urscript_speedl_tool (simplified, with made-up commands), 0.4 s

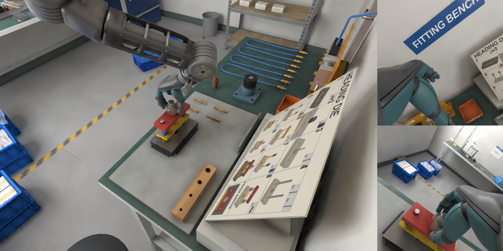R -70 499 541, 0 100 0, -86 0 51, 44, tips 15 17 125, 24 76 125, 6 76 125, -10 40 66. L 320 161 683, 0 100 0, -83 0 56, 96, tips 15 12 123, 21 -106 124, 4 -106 125, -13 -107 122. Camera 658, -2 74 67, 100 3 0

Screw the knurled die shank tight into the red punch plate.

right: speedl(in_tool([0.001, -0.001, 0.000, 0.00, 0.01, -2.05]), a=5)
right: rq_move(139)
right: set_thumb([0.000, 0.000, 0.000])
right: set_index([0.000, 0.000, 0.000])
right: set_middle([0.000, 0.000, 0.000])
right: set_ring([0.000, 0.000, 0.000])
left: speedl(in_tool([0.000, 0.000, 0.000, 0.00, 0.00, 0.00]), a=5)
left: rq_move(0)
left: set_thumb([0.000, 0.000, 0.000])
left: set_index([0.000, 0.000, 0.000])
left: set_middle([0.000, 0.000, 0.000])
left: set_ring([0.000, 0.000, 0.000])
